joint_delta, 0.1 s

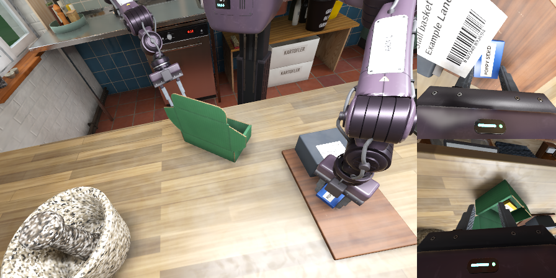R joints 93 53 -104 119 -49 -5 101, 462 -75 116, 23 45 -87, -80 60 10, 46. L joints 89 49 -113 50 -71 14 72, 557 488 30, 0 0 -100, 36 93 0, 49. Torso joints 810. Base. Camera 874 376 566, -50 -41 -76, -51 85 -13

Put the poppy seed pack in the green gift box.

L507500500499492501497492
